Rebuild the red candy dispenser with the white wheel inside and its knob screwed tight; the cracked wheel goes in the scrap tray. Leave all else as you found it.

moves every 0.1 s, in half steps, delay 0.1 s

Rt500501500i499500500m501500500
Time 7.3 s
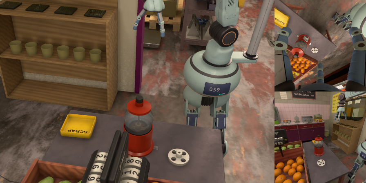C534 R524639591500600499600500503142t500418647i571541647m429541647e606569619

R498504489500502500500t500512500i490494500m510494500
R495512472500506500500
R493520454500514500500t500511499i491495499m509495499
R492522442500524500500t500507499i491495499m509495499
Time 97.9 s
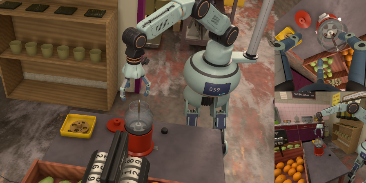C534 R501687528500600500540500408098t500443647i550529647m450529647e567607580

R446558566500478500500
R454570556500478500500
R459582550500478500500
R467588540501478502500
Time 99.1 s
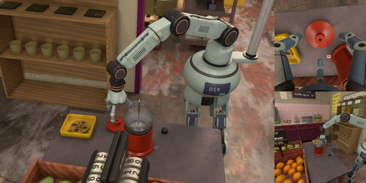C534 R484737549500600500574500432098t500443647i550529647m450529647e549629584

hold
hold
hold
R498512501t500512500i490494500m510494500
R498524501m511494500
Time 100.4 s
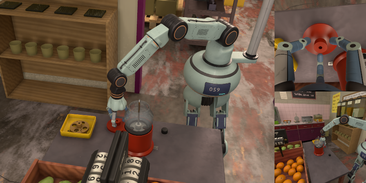C534 R484746549500600500574500432051t500466646i529517646m471516646e547635583

Rt500506499i492496498m508496498
Rt500504500i498499501m503499501
Rt500505500
Rt500504500i498499501m502499501
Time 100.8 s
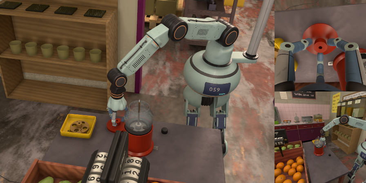C534 R484746549500600500574500432038t500472646i523514646m477513646e547635583

Rt500504500i497498500m503498500
Rt500504500i496497500m504497500
Rt500504500i496498500m504498500
Rt500504500i496498500m499500500
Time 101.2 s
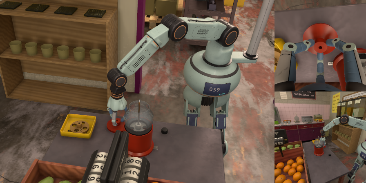C534 R484746549500600500574500432031t500477647i521512647m479512647e547635583

Rt500504498i494497497m506496497
Rt500511495i485491492m515491492
R500498500t500513494i483490491m519489491
R500480500i484491492
R500458500t500512495m517491492
R500430500500498500500t500514493i482490490m519490490
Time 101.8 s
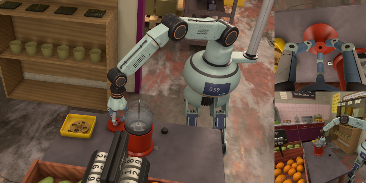C534 R484743549500600500574500432028t500478646i519511646m481511646e548632583

R500406500502494499500t500513494i483491491m517490491
R500394500501490497500t500515493i481489489m520489489
R503390498499488498500t500516493i478488488m522487488
R507392493500488500500t500517492i477487487m523487486
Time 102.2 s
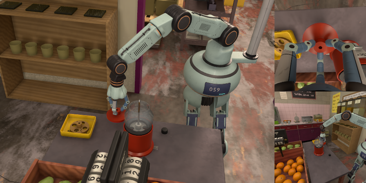C534 R484726549500600500576500436028t500478646i519511646m481511646e551623585

R511392485500488500500
R519394475502488499500
R525400469502488499500
R530404462500488500500
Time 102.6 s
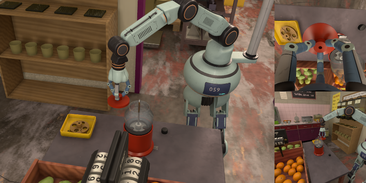C534 R487703545500600500582500443027t500478646i519511646m481511646e557612587

R535406456500488500500
R541412450500488500500
R546422444500488500500
R551432436499488498500
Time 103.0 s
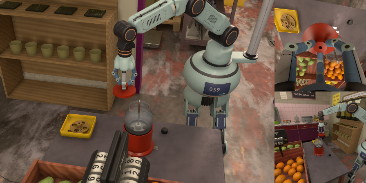C534 R495680534500600500588500452027t500478646i519511646m481511646e566605584

R553442432499488498500
R551466436502490499500
R543492446502492499500
R532522461499494498500
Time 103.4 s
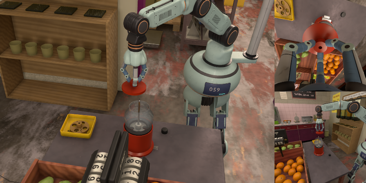C534 R506670520500600501591500459027t500478646i519511646m481511646e570607578

R520542476
R508544490500498500500
R502534496
R500518500
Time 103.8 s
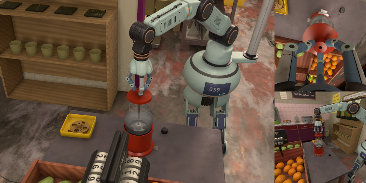C534 R510678515501600501592500461027t500478646i519511646m481511646e571608576

hold
hold
hold
R500500500
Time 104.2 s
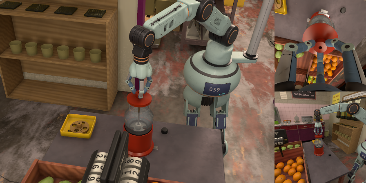C534 R510680515500600500592500462027t500478646i519511646m481511646e571608576

R502504499
R502508499i477488487m522486487
R502510499
R500510500
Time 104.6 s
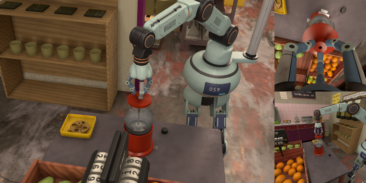C534 R510682515500600500592500461027t500478646i519511646m481511646e571608576

R501510502
R501510502
R500508500
R500508500
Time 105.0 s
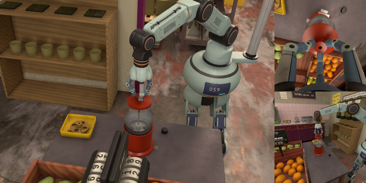C534 R510684515500600501592500461027t500478646i519511646m481511646e571609576

R500510500
R500510500
R500510500
R500510500
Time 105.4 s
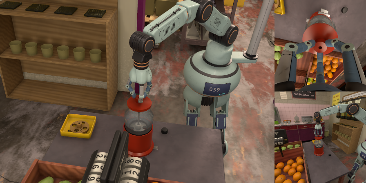C534 R510686515500600501592500461027t500478646i519511646m481511646e570609575

R500510500
R500510500
R500510500
R500508500
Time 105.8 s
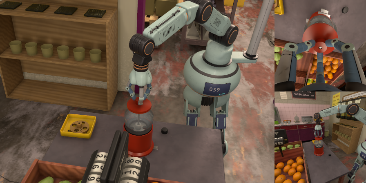C534 R510689515500600500592500461027t500478646i519511646m481511646e570610575

R500508500
R500510500
R501510502
R500508500
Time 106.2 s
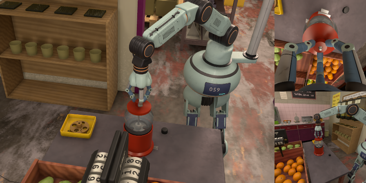C534 R510691515500600500592500461027t500478646i519511646m481511646e570610575

R500498500
Ri478488487m523488487
hold
R500500500
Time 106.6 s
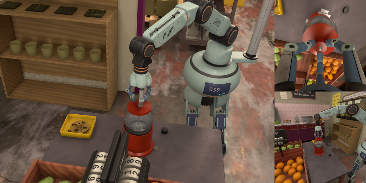C534 R510691515500600500592500461027t500478646i519511646m481511646e570610575

hold
hold
R500498500t500515493i481489489m519489489
Rt500506497i492495496m509495496
R500496500t500499500i501500500m499500500
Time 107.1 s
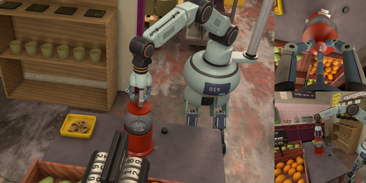C534 R510691515500600500592500461028t500478646i520511646m481511646e570610575

R500494500t500497500i502502500m498501500
R500482500t500496500i503503500m496502500
R501468502t500493500i506504500m494504500
R503458505
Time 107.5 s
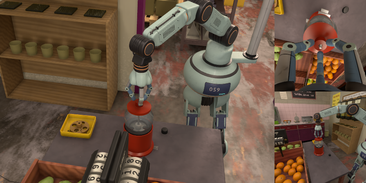C534 R510687515500600500592500461037t500473646i523514646m477513646e571609575

R510452508
R525464519500498500500
R542484532500494500500
R557508544500492500500
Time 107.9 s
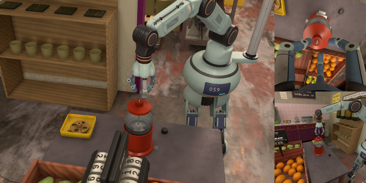C534 R514680518500600500593500463045t500469646i527516646m474516646e573604578

R564530551500492500500
R565550552500490500500
R562562547500490500500
R556572542502490499500
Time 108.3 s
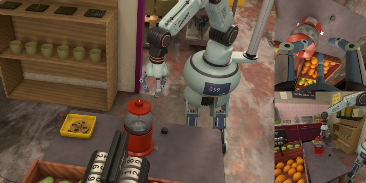C534 R528688529500600500595500469046t500469646i527516646m473516646e583591585

R549580536502488499500
R542588532501490497500
R534590525499490498500
R529596521500490500500
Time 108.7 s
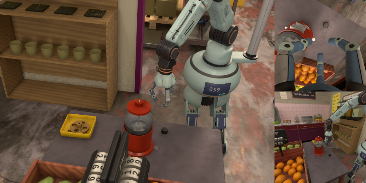C534 R539708537500600500597500477046t500469646i527516646m473516646e586590584

R524596517500490500500
R518596512500490500500
R513596508500490500500
R508586504500492500500
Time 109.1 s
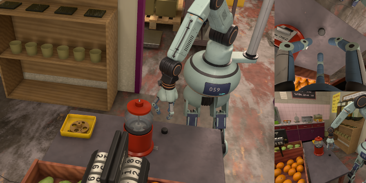C534 R543729540500600500599500485046t500469646i527516646m473516646e581598577

R504572502498494501500
R503552501
R503536501
R500518500
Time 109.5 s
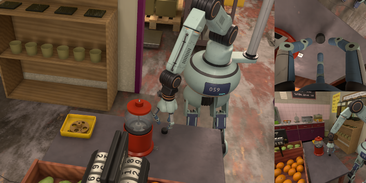C534 R544742540500600500599500488046t500469646i527516646m473516646e578606573

hold
hold
hold
R500512500
R500524500
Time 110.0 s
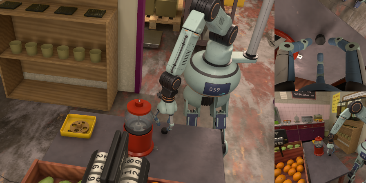C534 R544743541500600500599500488046t500469646i527516646m473516646e577607572

R500530500
R500530500
R500524500
R500516500
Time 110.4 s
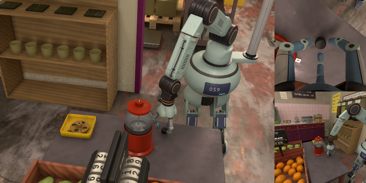C534 R544749541500600500599500488046t500469646i527516646m473516646e575611570

hold
hold
hold
Rt500503500i497498500m504497500
hold
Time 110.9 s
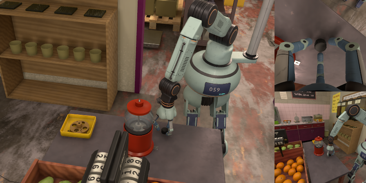C534 R544750541500600500599500488045t500470646i527516646m474515646e575612570

Rt500503500i497498500
Rt500503500i497498500m504498500
Rt500503500i497498500m504498500
Rt500503500i497498500m504498500
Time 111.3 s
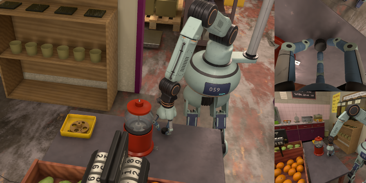C534 R544750541500600500599500488035t500474646i523513646m479512646e575612570

Rt500503500i497498500m504498500
Rt500503500i496498500m504498500
Rt500503500m504498500
Rt500503501i500501500m500499500
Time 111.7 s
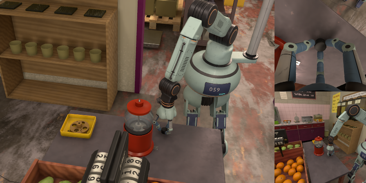C534 R544750541500600500599500488028t500477646i520511647m482511647e575612570

Rt500501500i497499499m503498499
R500502500t500505498i491495496m509495496
Rt500509495i485491493m515491492
Rt500507497i489493495m512494494
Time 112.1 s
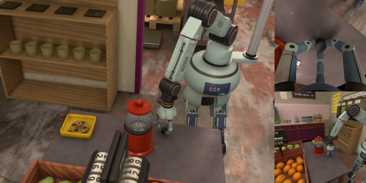C534 R544750541500600500599500488026t500478646i519511646m483509646e575612569

R500490500t500507497
R500472500i489494495
R500448500500498500500
R500426500502494499500t500508497
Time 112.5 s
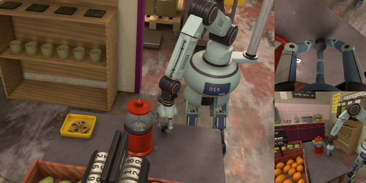C534 R544744540500600500599500488026t500478646i519511646m483509646e577608572

R498410501502486499500i488493495m512494494
R494398499500480500500t500509496i487493494m513494493
R491398494500476500500t500510496i486492493m515493493
R486398490502476499500t500511495i484491492m516493492
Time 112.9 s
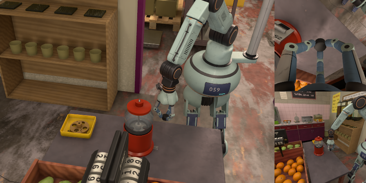C534 R543723540500600500600500502025t500478646i519511646m484509646e583595580

R481398486502476499500
R479402483500476500500
R471404479500474500500m515492492
R464406472502474499500
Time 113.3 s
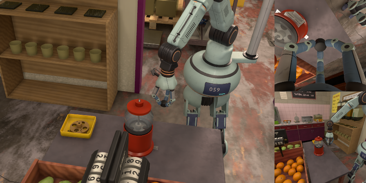C534 R538702536500600500598500521025t500479645i519510646m484509646e587588586

R457412466502476499500
R452418462500476500500
R444428458500476500500
R437436451500476500500
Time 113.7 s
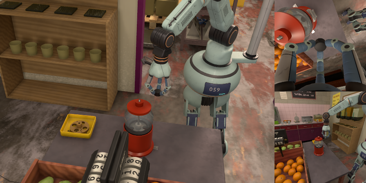C534 R527683528500600500592500539025t500479645i519510646m484509646e584590586

R435452448500478500500
R434470446500480500500
R442492455500484500500
R457516466498490501500
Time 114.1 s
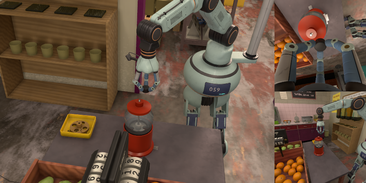C534 R513676518501600501585499552025t500479645i519510646m484509646e574603578

R475530478498496501500
R490532490
R499526498
R500512500
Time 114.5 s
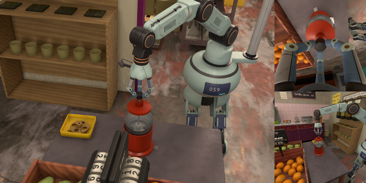C534 R510681515501600500584499554025t500479645i519510646m484509646e571608576

hold
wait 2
R501504502
R501508502
R503508501
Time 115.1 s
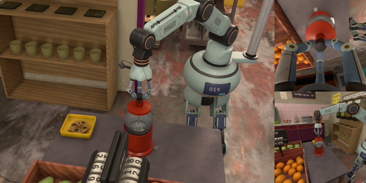C534 R510683515501600500584499554025t500479645i519510646m484509646e571608576

R502510499i484492492m515493493
R500510500
R500510500
R500508500500498500500
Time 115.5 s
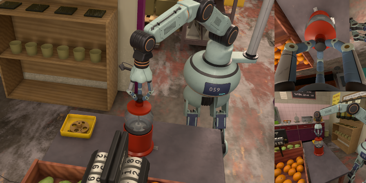C534 R510685515500600500584500554025t500479645i519511646m484509646e571608575

R500500500500500500500
hold
hold
hold
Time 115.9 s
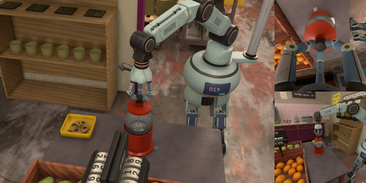C534 R510685515500600500584500554025t500479645i519511646m484509646e571608575

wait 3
R500500500500504500500
R500500500500512500500
R500500500500524500500
R500500500501538502500m516494492
R500500500501560502500
